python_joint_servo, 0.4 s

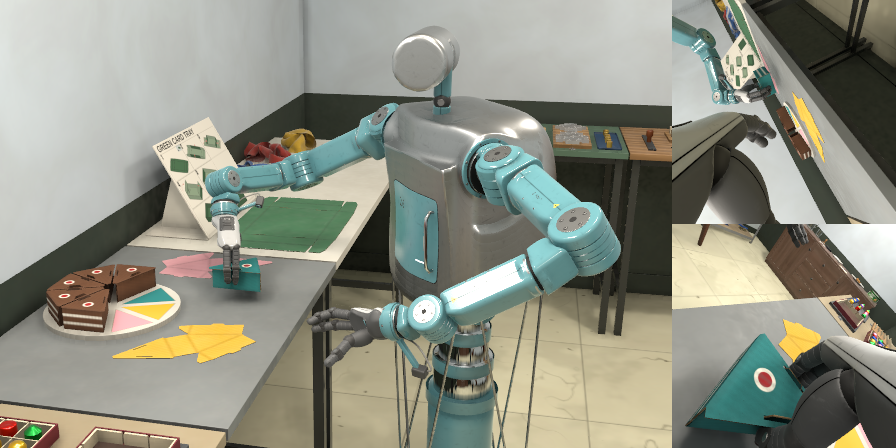R joints 50 50 -43 97 87 -70 -43, 496 -225 861, 0 1 -100, 30 95 1, 39, tips 15 19 124, 21 75 125, 4 71 125. L joints 74 85 -100 114 22 21 -34, 486 292 914, 92 -19 -34, 21 98 0, 96, tips 15 28 114, 21 -121 115, 4 -121 116. Torso joints 271. Base. Camera 990 1576 1598, -37 -88 -31, -92 39 0
right.servo_j([0.879, 0.868, -0.749, 1.690, 1.511, -1.222, -0.747])
right.gripper.move(0.039)
right.move_thumb(0.015, 0.019, 0.124)
right.move_index(0.021, 0.075, 0.125)
right.move_middle(0.004, 0.071, 0.125)
left.servo_j([1.297, 1.487, -1.745, 1.986, 0.379, 0.374, -0.589])
left.gripper.move(0.096)
left.move_thumb(0.015, 0.028, 0.114)
left.move_index(0.021, -0.121, 0.115)
left.move_middle(0.004, -0.121, 0.116)
torso.move(0.271)
base.move(0.000, 0.000, 0.000)

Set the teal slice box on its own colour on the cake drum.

right.servo_j([1.133, 0.678, -0.780, 1.052, 1.637, -1.524, -1.425])
right.gripper.move(0.025)
right.move_thumb(0.015, 0.026, 0.123)
right.move_index(0.021, 0.069, 0.125)
right.move_middle(0.004, 0.070, 0.125)
left.servo_j([1.296, 1.487, -1.745, 1.986, 0.380, 0.375, -0.590])
left.move_thumb(0.014, 0.028, 0.114)
left.move_index(0.021, -0.121, 0.114)
